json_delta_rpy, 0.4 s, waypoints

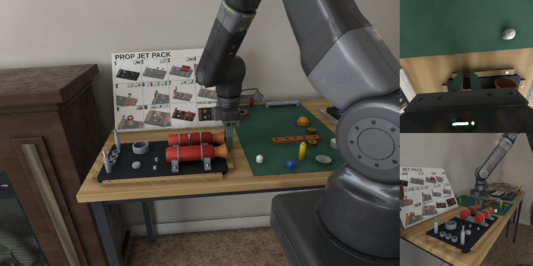R 478 148 829, 0 0 -100, -100 7 0, 15. Camera -235 312 1229, 89 -9 -45, -13 -99 -4

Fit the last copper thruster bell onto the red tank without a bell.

{"arm": {"position": {"x": 0.2, "y": 0.4, "z": 0.0}, "rotation": {"roll": 0.2, "pitch": -0.1, "yaw": -0.1}, "grip": 0.00}}
